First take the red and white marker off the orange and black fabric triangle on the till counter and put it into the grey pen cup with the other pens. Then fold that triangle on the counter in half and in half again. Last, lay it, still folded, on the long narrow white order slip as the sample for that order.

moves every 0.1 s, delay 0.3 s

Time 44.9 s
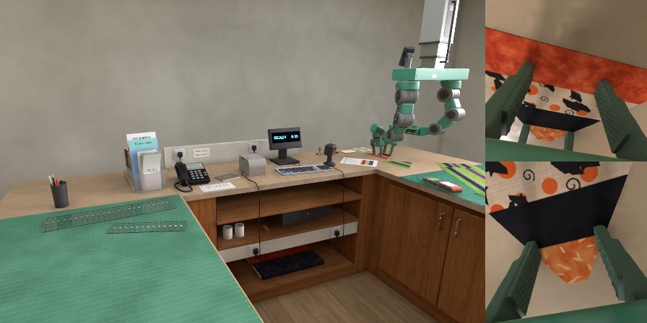C515 R830672957481598491458500591061e889600881 L805672945519598509458500591064e789606845

R502509496499500500490 L501511496500500500490
R501509496500500500490 L501512496500500500490
R501509495500499500490 L501511496499500500490
R501509496499499500490 L501511496499500500490
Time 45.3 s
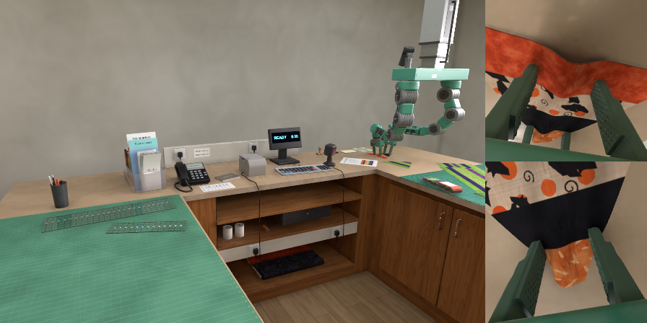C515 R830673957481598492458500591042e889601881 L805673946519598509458500591055e789606845

R502508496499500500490 L501512496500500500490
R502507496499500499490 L501512495500500500490
R503507496500500499490 L501511494499500500490
R502506497500500500492 L500510495499500501490
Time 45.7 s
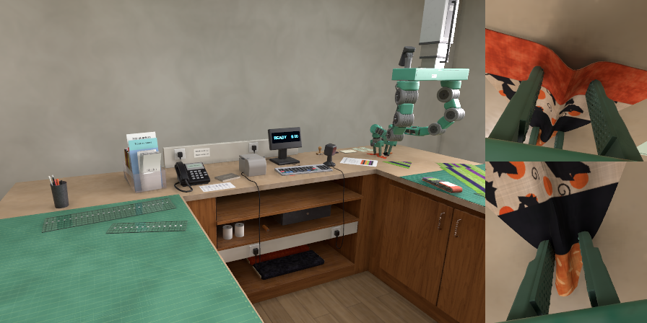C515 R829674957481598492458499591023e889601881 L805673946519598509458500591049e789606846

R502505496499500500495 L500510495499500501490
L500510495499500500490
L500510495499500500490
L500509495500500500490
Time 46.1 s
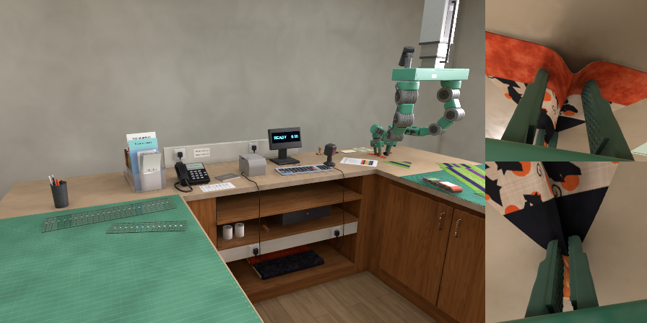C515 R830675957481598492458499591007e889601881 L805673946519598509458500591038e789606846

L500508495500501500490
L500508495499500500490
L500508495499500500490
hold
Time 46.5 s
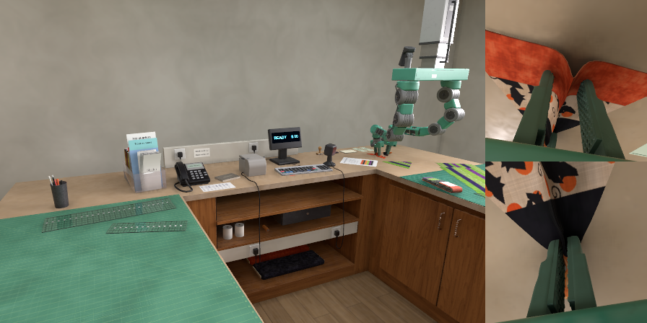C515 R829675957481598492458499591006e889601881 L805674946519598510458499591027e789606845

L500507496499500500490
L500506496499500500492
L500505497499500500494
hold
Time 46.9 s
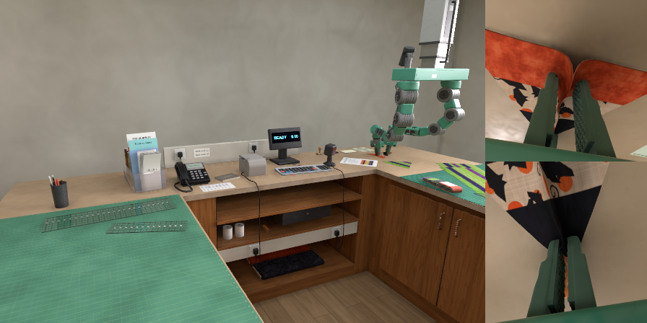C515 R830675957481598492458499591006e889601881 L805674946519598509458500591016e789606845

L500504497500500500495
hold
hold
R499494502500500498500 L497493502499500502500
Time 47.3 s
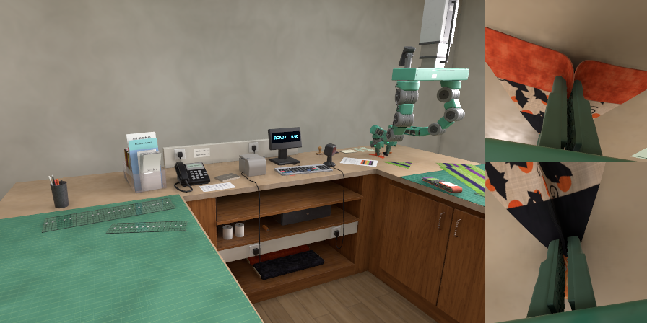C515 R830675957481598492458499591006e889601881 L805675946519598509458500591003e789606845

R497484507501500497500 L495483508498500503500
R494475513501500497490 L493474514498500503500
R494472515501500497500e492489513 L493473515498500503500e500493511
R494473514501500497500 L493474513498500503500e500489516
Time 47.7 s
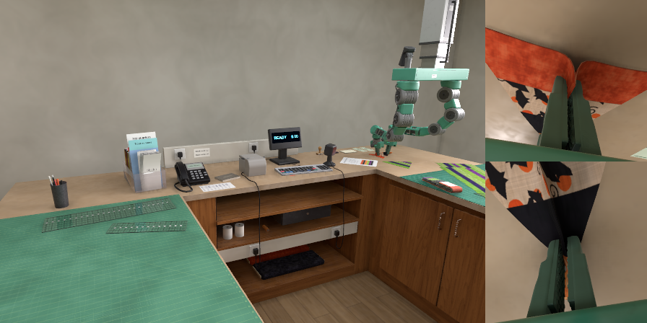C515 R829673957482598492458500591005e888600882 L805674946518598509458500591002e789606847

R494475513501500497500 L493475512498500503500
R494475514502500497500 L493474513498500503500
R494474514502500497500 L493475513498500504500
R495474512501500496500 L494474513
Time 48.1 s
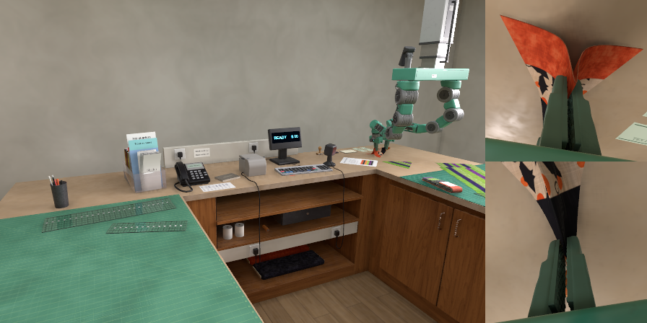C515 R827662963486599494458500591002e885596887 L802662951514599506458500591002e790601854

R495475513501500497500 L494476512499500503500
R496485508 L496484508499500502500
hold
L500501499
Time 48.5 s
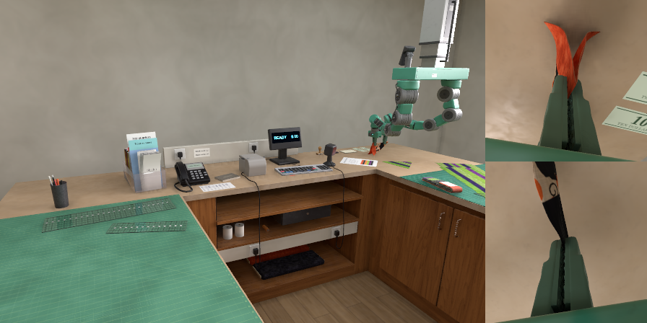C515 R825651969491600496458500591002e881592893 L799652957510599504458500591002e790597861

hold
hold
L500500500
hold
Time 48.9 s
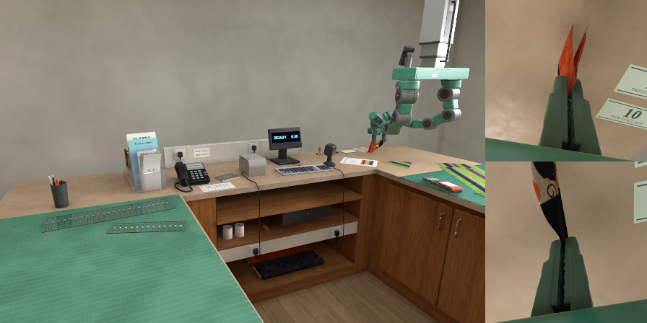C515 R824649970492600496458500591002e881592893 L798649958508600503458500591002e790596862

hold
hold
hold
R500500499501500500500 L500501499501500501500
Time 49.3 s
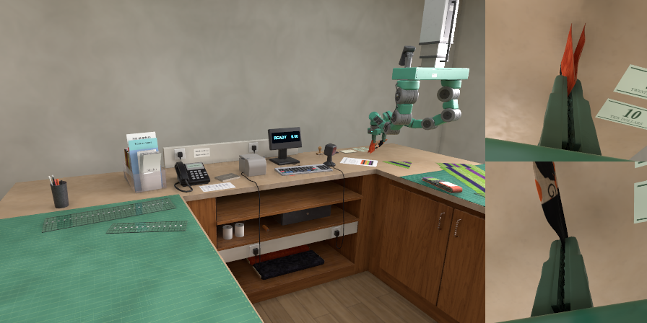C515 R824649970492600496458500591002e881592893 L798649958508600504458500591002e790596862

R502502497507500503500 L502502496507500503500
R504504493514500506500 L504504493513500506500
R506506488517500508500 L505506489517500508500
R505505489518500508500 L504505490518500509500
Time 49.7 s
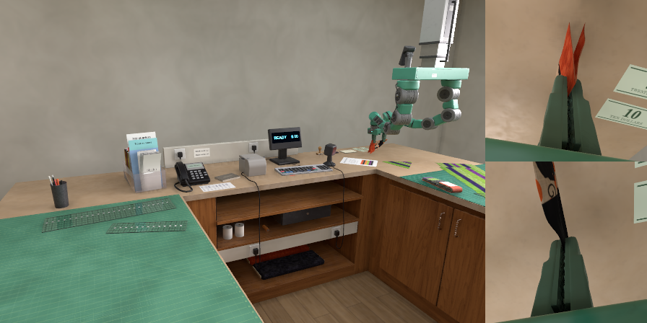C515 R824649970491600497458499591002e882593891 L798649958507600505458499591002e790598859

R504503491518500508500 L504503491518500509500
R505505489517500508500 L505504489517500508500
R506506487517500509500 L507506486517500508500
R507507484518500509500 L508508484518500508500
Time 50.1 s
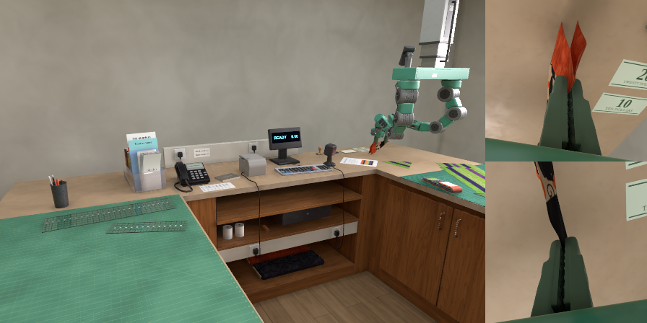C515 R826651966481596521460473587002e893598873 L800651954496596528459473587002e791605842

R508509482517500508500 L509510482517500508500
R509512481516500507500e534497463 L509512480516500507500
R511518478513500506500e533500468 L510517478512500506500e488502463
R512524474509500504500e531502473 L512524474508500504500e493497481
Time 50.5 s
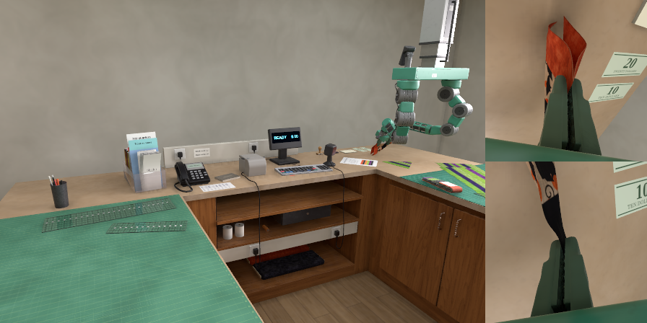C515 R829653960471585543464448578002e907598856 L803653949486585550464448578002e789609823

R512526474505500502500 L512527474505500502500e488496477
R512529476503500501500 L511530475503501501500
R511525476 L511525475
R511519478 L511519478501500500500
